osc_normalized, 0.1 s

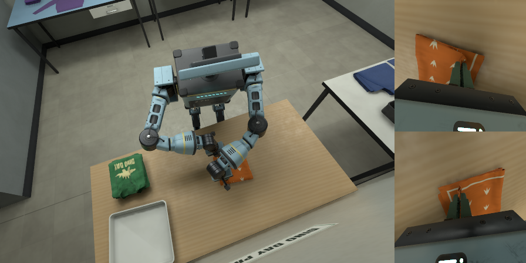R 411 14 50, 2 34 -94, -7 94 34, 5. L 561 24 46, -2 34 -94, 6 -94 -34, 3. Base. Camera 834 -109 1131, -49 0 -87, 13 99 -7

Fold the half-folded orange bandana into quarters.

[-0.004, -0.003, -0.009, 0.000, 0.000, 0.000, 0.93, 0.002, -0.005, -0.007, 0.000, 0.000, 0.000, 0.91, 0.000, 0.000, 0.000]
